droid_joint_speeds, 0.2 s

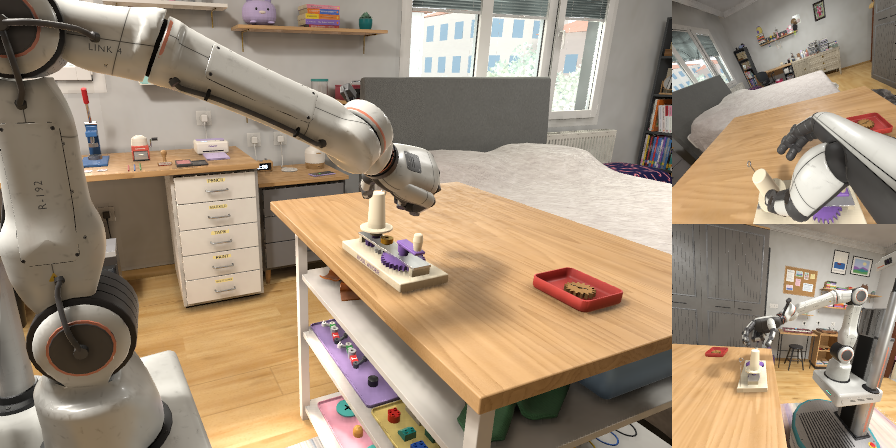R joints 8 -9 123 62 41 -35, 618 123 163, 21 77 -60, 96 -27 -1, 65, tips 21 23 177, 34 109 178, 9 109 178, -14 58 90, -31 56 81. Torso joints 290. Base. Camera 89 -616 393, 46 83 -32, 88 -48 0

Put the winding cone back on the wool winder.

[0.26, -0.10, -0.12, -0.37, 0.36, 0.11, 0.52, 0.000, 0.000, 0.000, 0.000, 0.000, 0.000, 0.000, 0.000, 0.000, 0.000, 0.000, 0.000, 0.002, 0.000, 0.006, 0.000, 0.000, 0.000, 0.00]
